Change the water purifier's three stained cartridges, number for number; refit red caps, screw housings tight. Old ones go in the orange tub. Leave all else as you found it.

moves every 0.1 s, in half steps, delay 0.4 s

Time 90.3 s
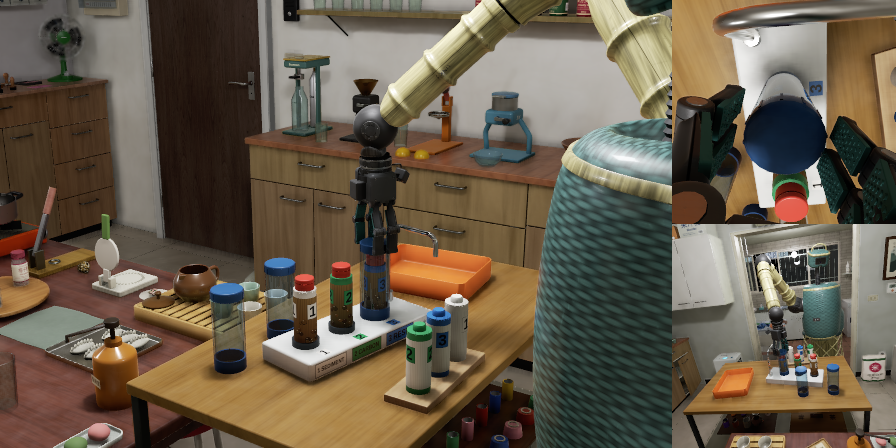C516 R518627654501600500537499407073e605491624

R502502500500500500490
R502502500500500500490
hold
hold
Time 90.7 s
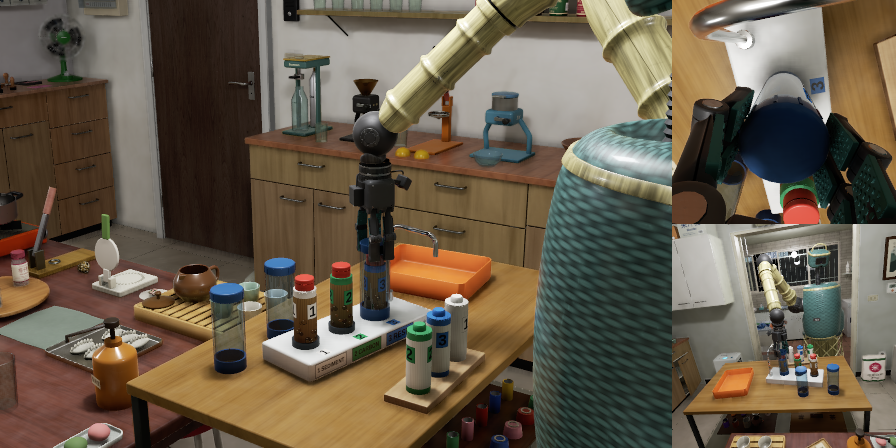C516 R517629654500600500530500405060e602491623

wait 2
R502502500500454500500
R502502500498408500500
R502502500498390500500
R502502500498388502500
R502502500496388501500
R502502500496390499500e544550555
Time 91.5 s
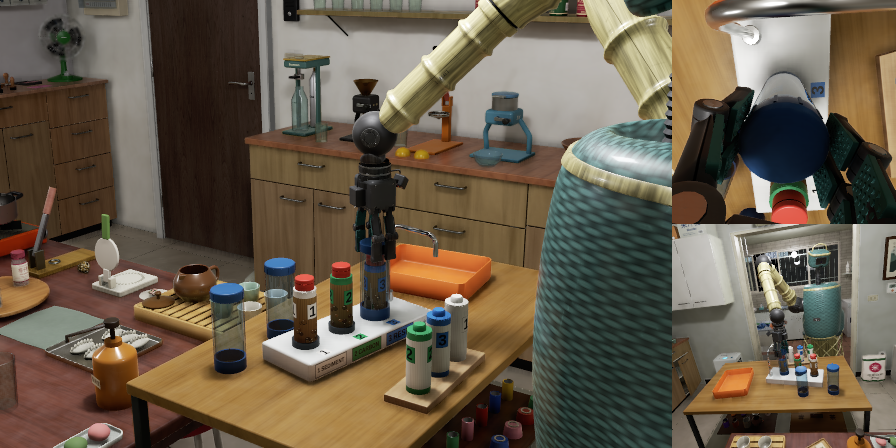C516 R517629654501600501550500414060e604493625

R502502498498390500500
R502502498498390500500
R502502500496390499500
R502502500496390497500
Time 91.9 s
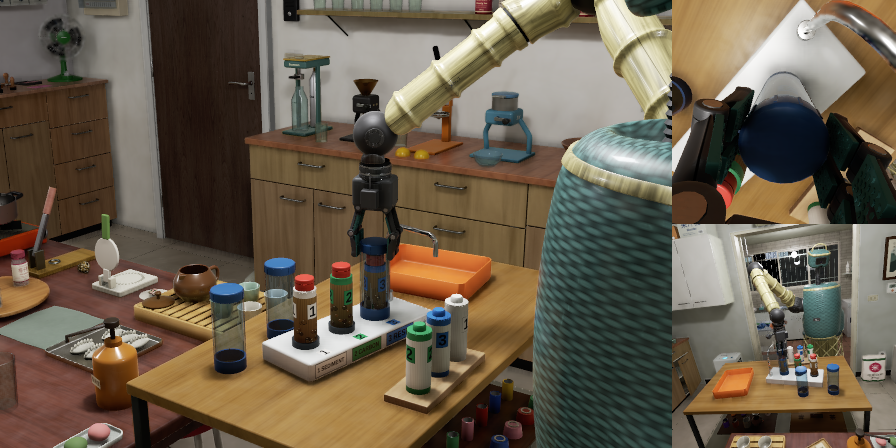C516 R517628654500600501598500479060e615502638

R502502498498390500500
R502502498498390500500
R502502498498390500500e517540526
R502502498498390500500
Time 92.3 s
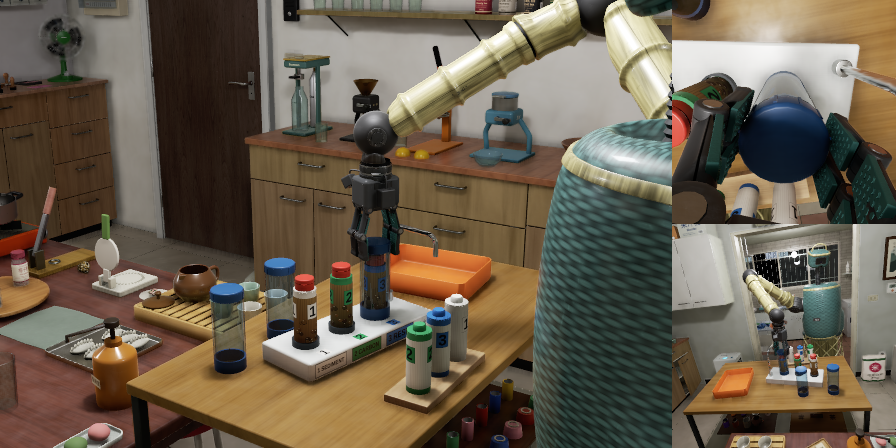C516 R517628654500600501582500557060e622512647

R502502498498392500500
R502502498498394500500
R502502498498396500500
R502502498498394500500
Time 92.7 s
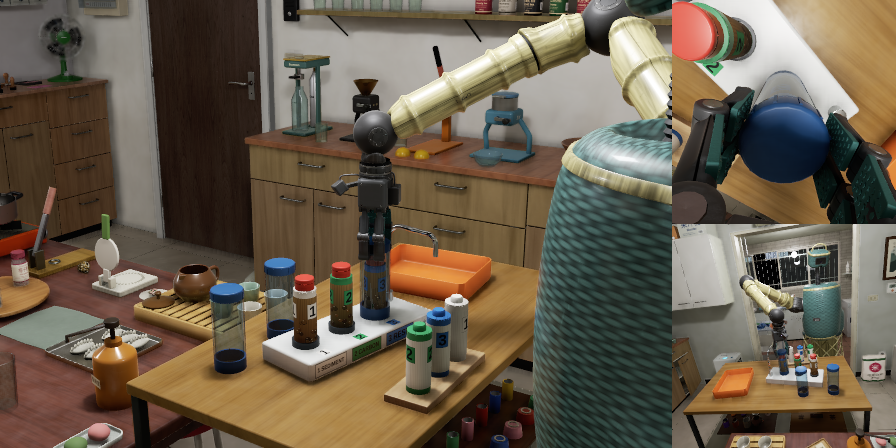C516 R517628654500600501514499599060e627521654

R502502498498394500500
R502502498498394500500
R502502498498394500500
R502502498498396498500
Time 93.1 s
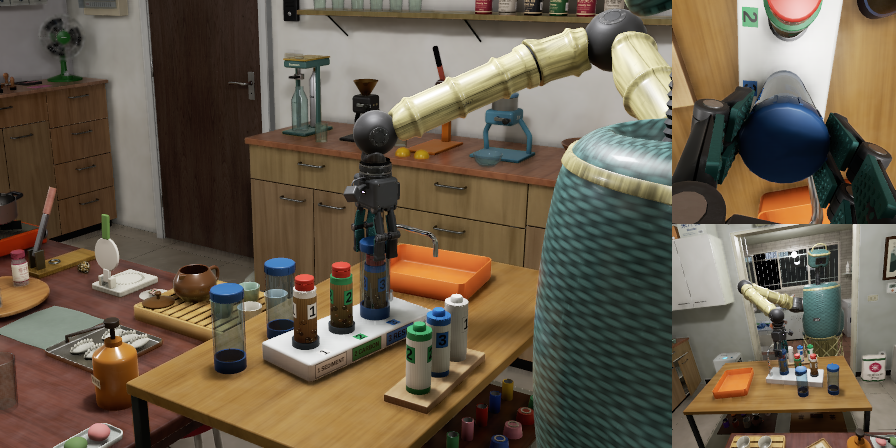C516 R517628654500600501440499580060e631529658

R502502498498396498500
R502502498498394498500
R502502498498396498500
R502502498498396498500
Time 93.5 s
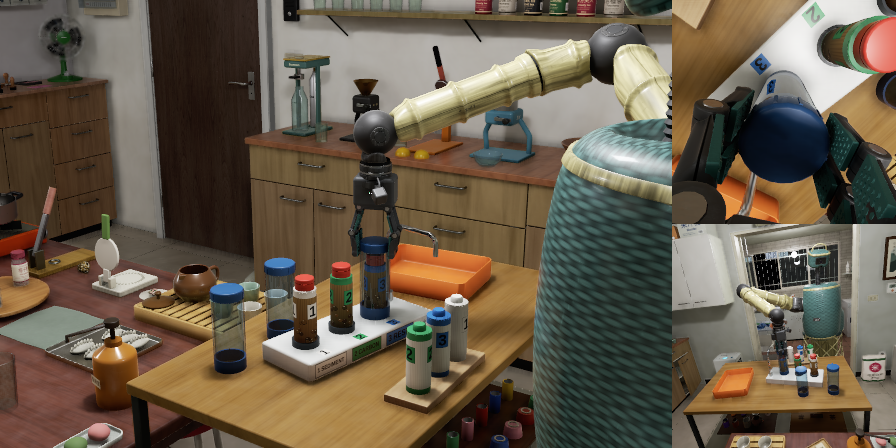C516 R517628654499600501401499513060e633536661

R502500498498394498500
R502500498498394498500
R502500498498412498500
R502502498500452498500
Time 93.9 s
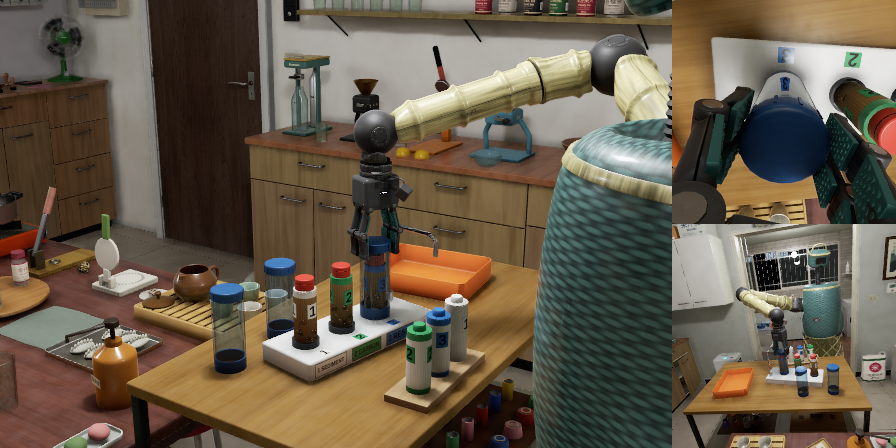C516 R517628654499600501420500440060e634541664

R502502498500484498500
hold
hold
R500500500500500500500
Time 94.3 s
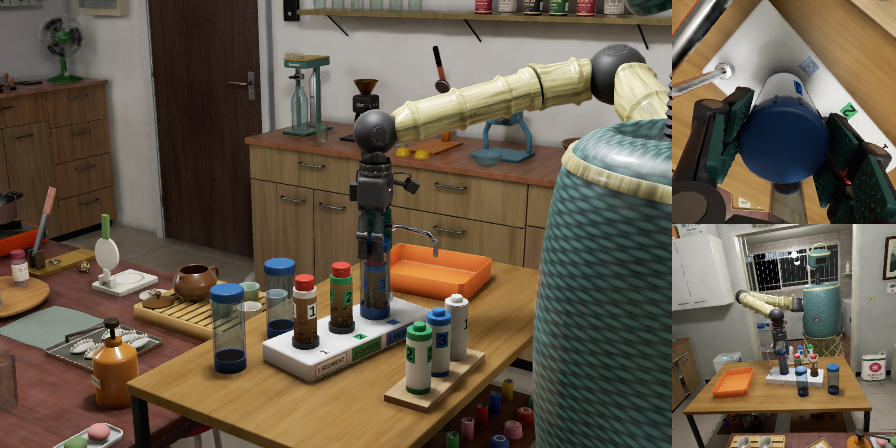C516 R517628654499600500476500403060e635546665

hold
hold
hold
R500500498500500500511
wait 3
R500498500500510500500
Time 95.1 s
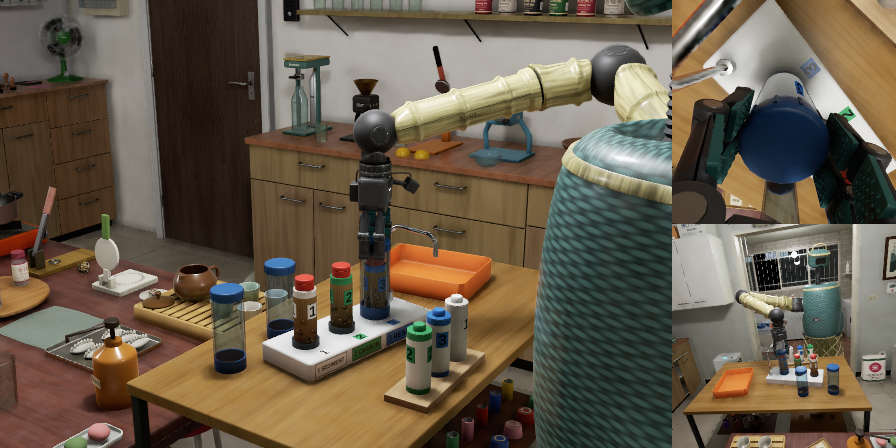C516 R517628654499600500478500402060e635546665

R500500500500546498500
R502500498500582498500
R500500498500598500500
R500500498500600500500
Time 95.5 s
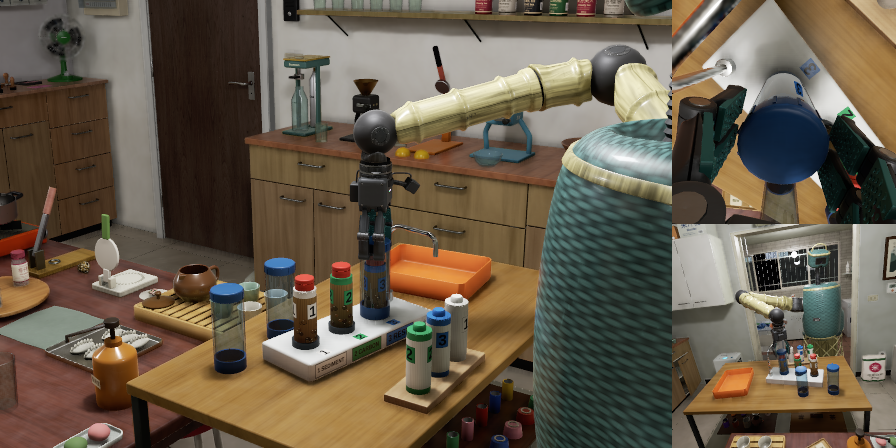C516 R517628654499600500478500402071e635546665

R500500500500602500500
R500500500500600500500
R500498500500600500500
R500498500500602498500
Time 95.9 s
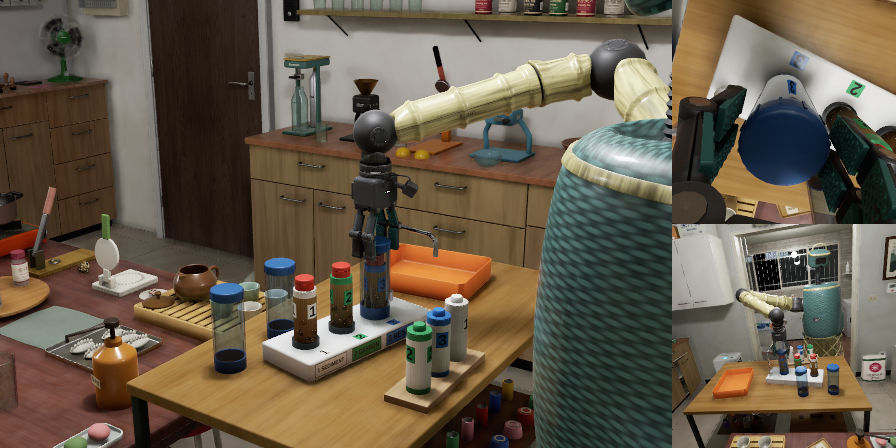C516 R518628654500600500432500426071e634543664

R498500498500602498500
R500500498502604500500
R500498500502604500500
R500498500500606500500
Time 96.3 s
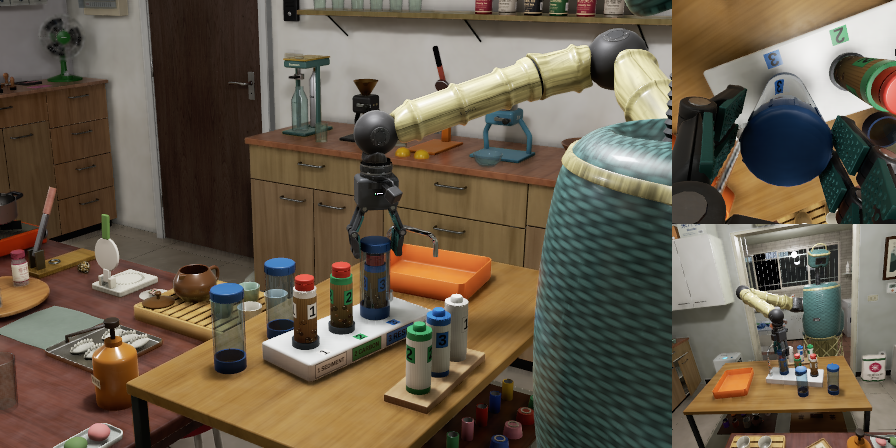C516 R518628654500600500400500495071e634537662

R500500500500606500500
R500500500500606498500
R500498498500606500500
R500498498502606500500
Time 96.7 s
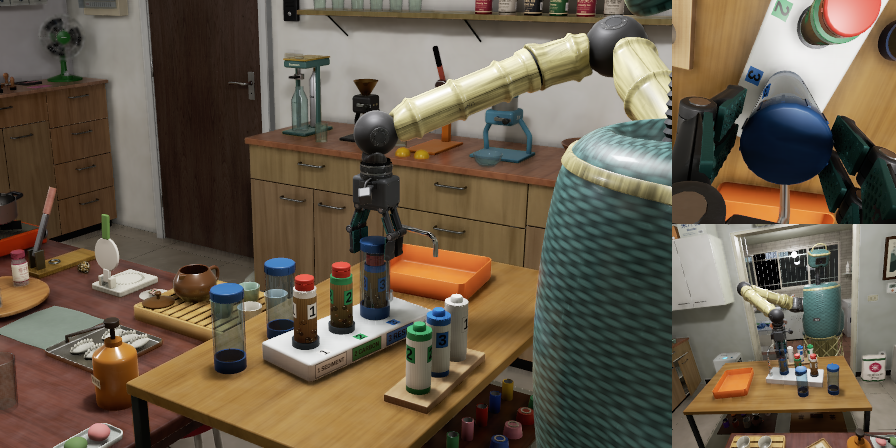C516 R518628654500600500426500567071e632531659

R500498500502606500500
R498498500500606500500
R500500500500604498500
R500500500500606498500
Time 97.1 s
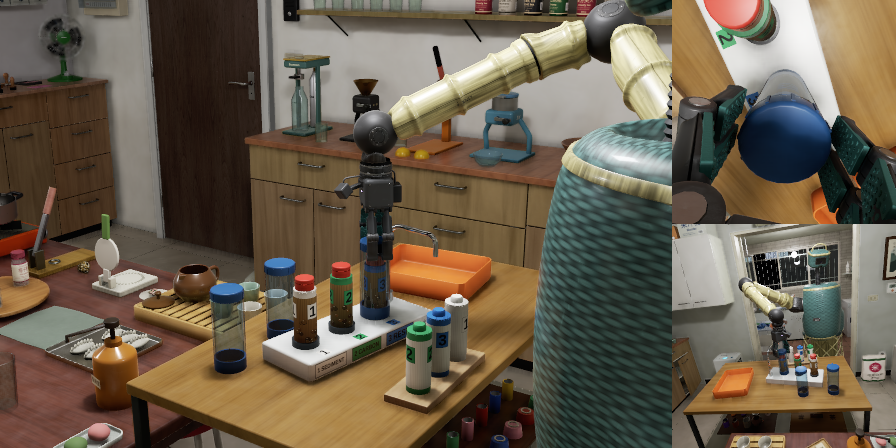C516 R518628654500600500497500600071e629524655

R500498498500608500500
R500498498502608500500
R500498500502606500500
R498500500500606500500
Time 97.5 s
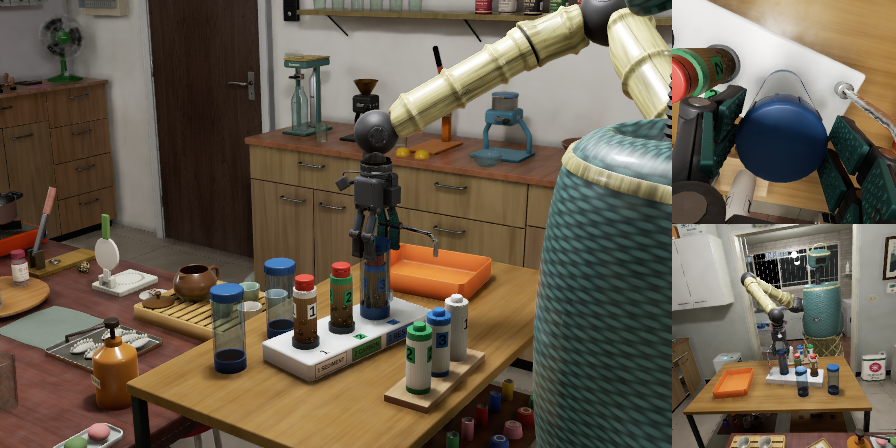C516 R518628654500600500563500578071e625515650

R500500500500606500500e461454452
R500498500500606498500
R500498498500604498500
R500498498500604500500
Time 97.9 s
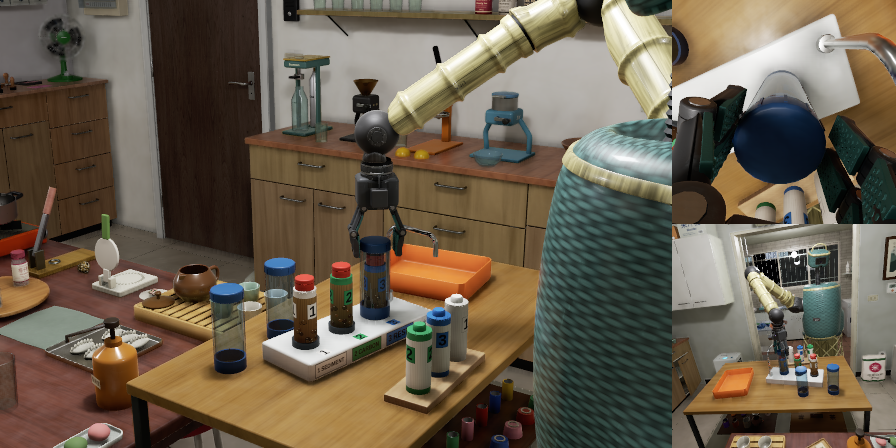C516 R518628654500600500600500498071e619506642

R500498500502574500500
R500498500502530500500
hold
R500500500500498500460
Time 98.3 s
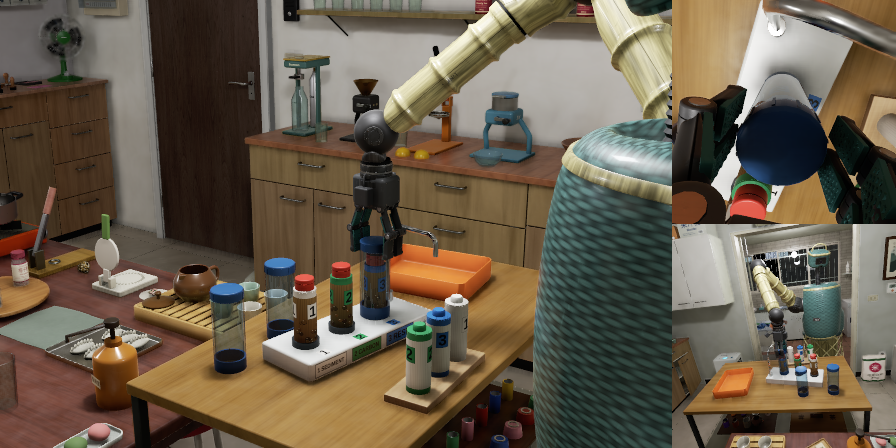C516 R518628654500600500568500427071e610496632

R500500500500498500460
R500500500500500498460
R500500500500500498490
R500500500500498500490
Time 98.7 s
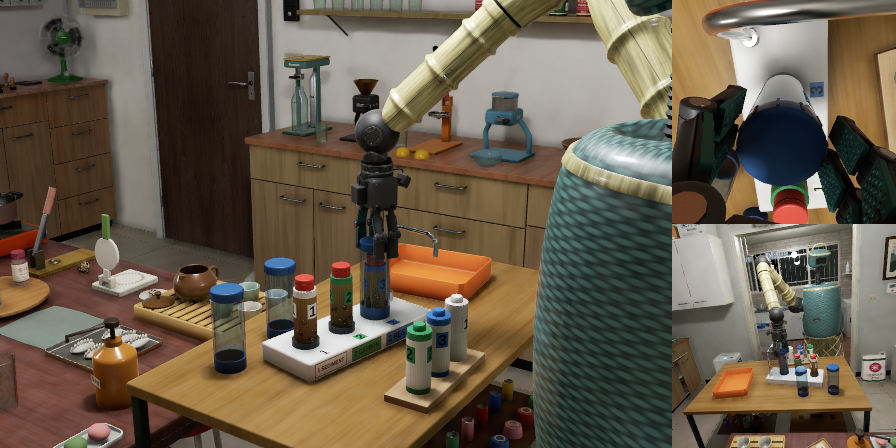C516 R518628654500600500539500408071e606493626

R500500498498468500490
R498500498498424500500
R500500498498400500500
R501500496498394502500e546544556
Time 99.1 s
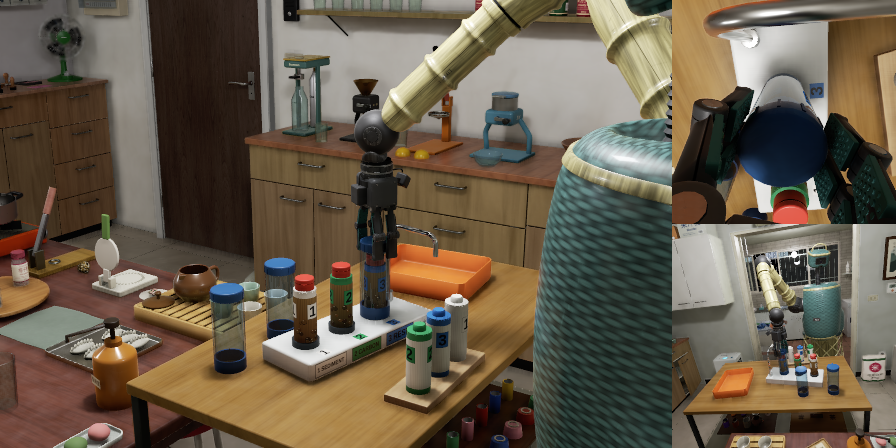C516 R518628654500600500540500408060e606493626

R501500496496392499500
R501500494498392500500
R503500494496392499500
R503500494496392499500
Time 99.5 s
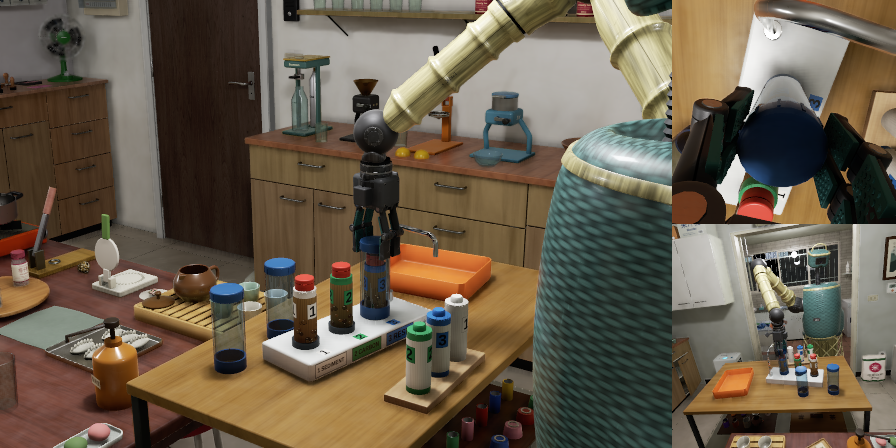C516 R518628654500600501577500436060e611498633

R505500493496392499500
R505500493498394500500e526544534
R507500493498392500500e523542531
R507500495498390498500
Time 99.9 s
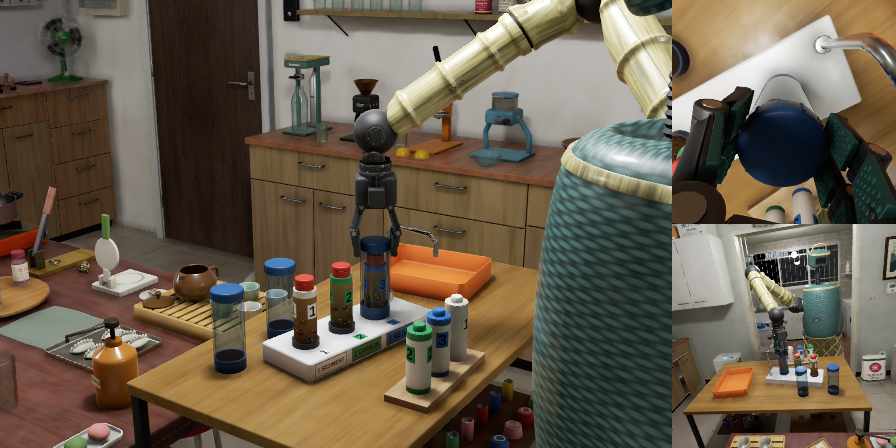C516 R517628654500600501599500511060e620507644

R509500496498392498500
R509500496498394498500
R511500498498394498500
R511500498498394498500
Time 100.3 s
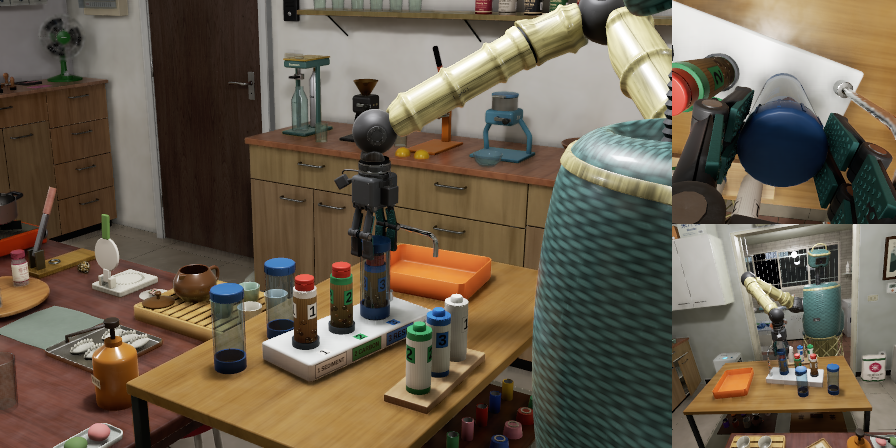C516 R517627654499600501560500580060e626517651

R510500500498394498500
R510500500498394498500
R510500502498394498500
R510500502498394498500
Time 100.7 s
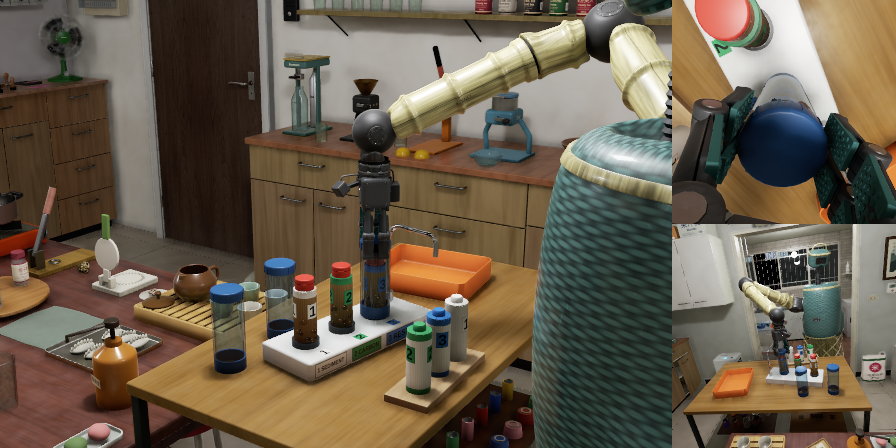C516 R517627654499600501484499599060e629526657

R507500503498394498500
R507500503498396498500
R507500505498398498500
R505500505500398498500
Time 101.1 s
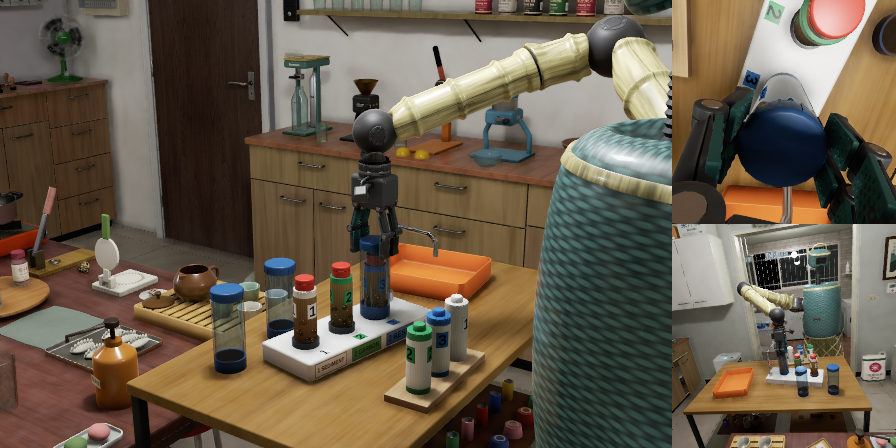C516 R517627653499600501418499557060e632533660

R505500505500400498500
R503500505500400498500
R503500505500398500500
R502500502500398500500
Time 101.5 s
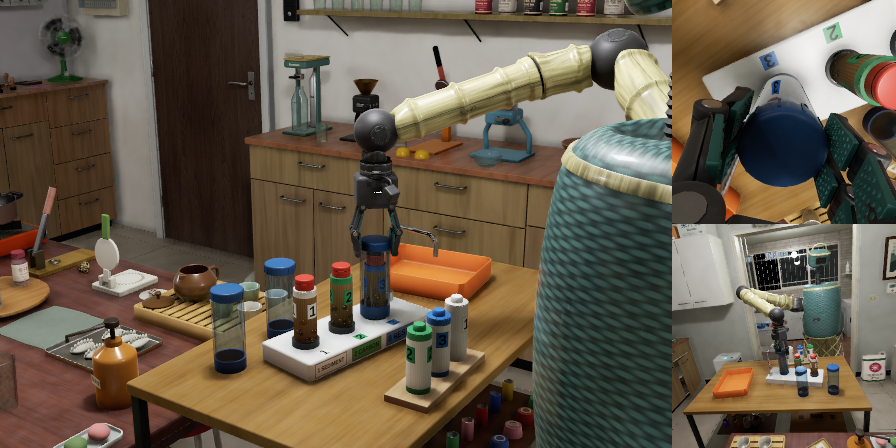C516 R518627653499600500402499481060e634539663

R502500502500414500500
R500500502500452500500
R500500500
hold
